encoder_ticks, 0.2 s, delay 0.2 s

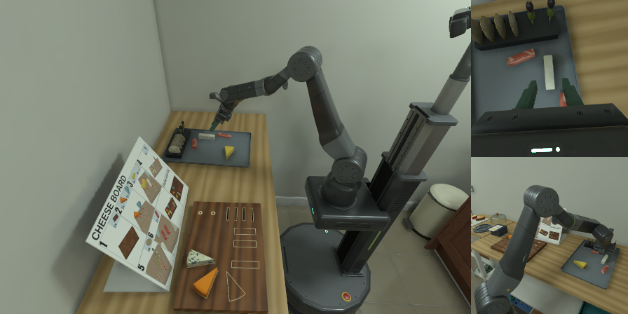R joints 28 42 71 17 38 -31, 638 -327 83, 51 -7 -86, -13 -99 0, 46. Torso joints 412. Base. Camera 516 774 782, 0 -78 -63, -100 -2 2
2362,2530,2861,2241,2477,1695,46,412,0,0,2048

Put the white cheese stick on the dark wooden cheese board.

2355,2568,2845,2244,2455,1694,46,412,0,0,2048
